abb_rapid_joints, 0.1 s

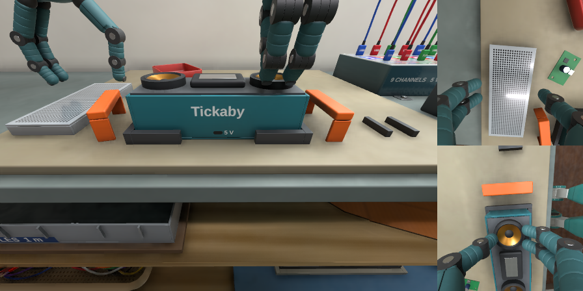R joints 109 52 -71 117 -82 91 90, 398 -58 87, -1 1 -100, -100 1 1, 34, tips 0 -26 145, 12 24 147, -12 25 147. L joints 106 71 -80 107 -82 83 -28, 488 207 60, 1 -1 -100, 4 -100 1, 79, tips 0 49 145, 12 -48 147, -12 -48 147. Torso joints 425. Base. Head 0 33. Camera 191 0 118, 83 0 -55, 0 -100 0
T_ROB_R: MoveAbsJ [108.7,51.5,-70.6,117.1,-81.8,90.6,90.2], vmax, fine, tool0;
T_ROB_R: g_MoveTo 33.6;
T_ROB_R: Set_thumb [0.0,-26.2,145.4];
T_ROB_R: Set_index [11.5,24.5,146.7];
T_ROB_R: Set_middle [-11.5,24.5,146.7];
T_ROB_L: MoveAbsJ [105.9,70.9,-79.7,107.4,-82.4,82.9,-28.4], vmax, fine, tool0;
T_ROB_L: g_MoveTo 79.5;
T_ROB_L: Set_thumb [0.0,48.6,145.3];
T_ROB_L: Set_index [11.5,-48.1,146.9];
T_ROB_L: Set_middle [-11.5,-47.8,146.6];
Set_torso [425.2];
Set_base [0.0,0.0,0.0];
Set_head [0.0,33.4];

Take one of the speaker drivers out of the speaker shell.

T_ROB_R: g_MoveTo 14.0;
T_ROB_R: Set_thumb [0.0,-21.3,145.4];
T_ROB_R: Set_index [11.5,19.5,146.7];
T_ROB_R: Set_middle [-11.5,19.5,146.7];
T_ROB_L: MoveAbsJ [106.9,69.0,-78.7,108.2,-79.5,82.9,-13.7], vmax, fine, tool0;
T_ROB_L: g_MoveTo 58.5;
T_ROB_L: Set_thumb [0.0,38.6,145.2];
T_ROB_L: Set_index [11.5,-36.7,146.9];
T_ROB_L: Set_middle [-11.5,-35.4,146.7];
Set_base [0.1,0.0,0.0];
